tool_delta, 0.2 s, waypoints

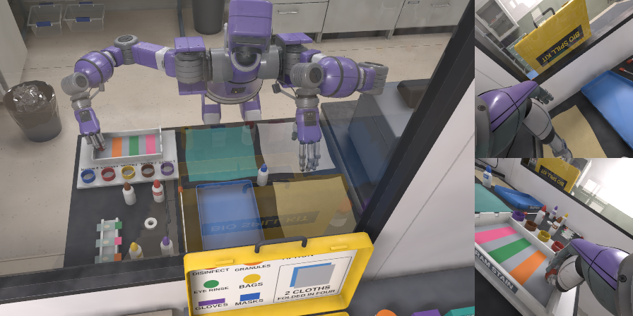R -435 1129 997, 11 99 -12, 35 -15 -92, 0, tips 16 42 123, 27 60 126, 6 46 121, -10 43 56. L 222 907 794, 0 100 0, -16 0 99, 96, tips 15 12 123, 21 -106 124, 4 -106 125, -13 -107 122. Base. Camera 1169, 4 76 64, 100 -5 0

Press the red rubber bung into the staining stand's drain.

R499499509501500500500t502522489i494483493m500495497r500500500 L501499500500500500500 B500500500
